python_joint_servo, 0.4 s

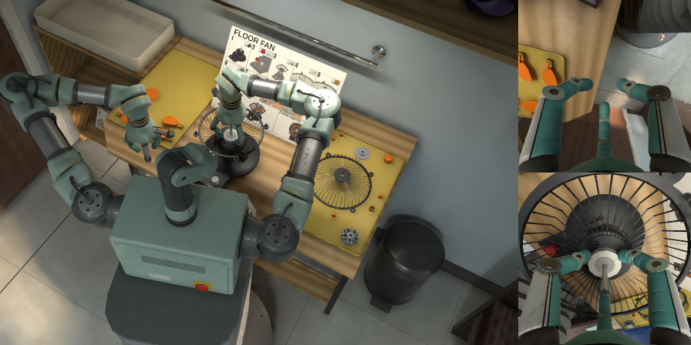R joints 101 14 -102 95 -109 96 -56, 484 -13 901, 0 0 -100, 27 -96 0, 47, tips 0 -31 147, 27 15 147, -28 16 147. L joints 109 53 -107 135 -113 97 -103, 357 226 910, 0 0 -100, -89 -45 0, 41, tips 0 28 147, 25 -14 146, -24 -14 146. Torso joints 292. Base. Camera -461 -213 2167, 54 6 -84, 18 -98 5
right.servo_j([1.769, 0.245, -1.780, 1.649, -1.898, 1.676, -0.981])
right.gripper.move(0.047)
right.move_thumb(0.000, -0.031, 0.147)
right.move_index(0.027, 0.015, 0.147)
right.move_middle(-0.028, 0.016, 0.147)
left.servo_j([1.907, 0.921, -1.870, 2.352, -1.964, 1.689, -1.797])
left.gripper.move(0.041)
left.move_thumb(0.000, 0.028, 0.147)
left.move_index(0.025, -0.014, 0.146)
left.move_middle(-0.024, -0.014, 0.146)
torso.move(0.292)
base.move(0.000, 0.000, 0.000)

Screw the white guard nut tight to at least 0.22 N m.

right.servo_j([1.717, 0.256, -1.709, 1.650, -1.979, 1.756, -0.305])
right.gripper.move(0.029)
right.move_thumb(0.000, -0.016, 0.142)
right.move_index(0.010, 0.006, 0.140)
right.move_middle(-0.011, 0.007, 0.140)
left.gripper.move(0.040)
